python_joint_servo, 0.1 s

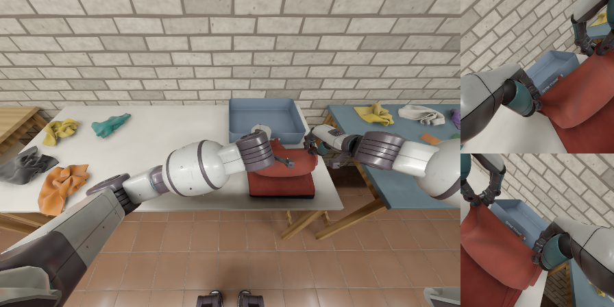R joints 74 83 -79 132 24 -43 61, 582 -324 977, 25 0 -97, 94 24 24, 1, tips 24 50 151, 30 71 154, 5 72 154. L joints 61 21 -68 124 4 -95 60, 581 -111 978, 25 -1 -97, -94 22 -25, 0, tips 22 -51 152, 27 -71 154, 6 -70 153. Torso joints 519. Base. Head 0 52. Camera 162 0 1485, 62 0 -79, 0 -100 0
right.servo_j([1.288, 1.440, -1.383, 2.295, 0.424, -0.755, 1.070])
right.gripper.move(0.001)
right.move_thumb(0.024, 0.050, 0.151)
right.move_index(0.030, 0.071, 0.154)
right.move_middle(0.005, 0.072, 0.154)
left.servo_j([1.067, 0.358, -1.183, 2.167, 0.064, -1.656, 1.050])
left.gripper.move(0.000)
left.move_thumb(0.022, -0.051, 0.152)
left.move_index(0.027, -0.071, 0.154)
left.move_middle(0.006, -0.070, 0.153)
torso.move(0.519)
base.move(0.000, 0.000, 0.000)
head.move(-0.001, 0.907)

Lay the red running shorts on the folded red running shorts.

right.servo_j([1.231, 1.460, -1.394, 2.321, 0.277, -0.734, 1.170])
right.gripper.move(0.000)
right.move_thumb(0.025, 0.076, 0.140)
right.move_index(0.029, 0.052, 0.146)
right.move_middle(0.006, 0.063, 0.150)
left.servo_j([1.039, 0.366, -1.219, 2.186, -0.002, -1.655, 1.064])
left.move_thumb(0.025, -0.077, 0.140)
left.move_index(0.029, -0.050, 0.146)
left.move_middle(0.006, -0.063, 0.150)
head.move(0.000, 0.907)
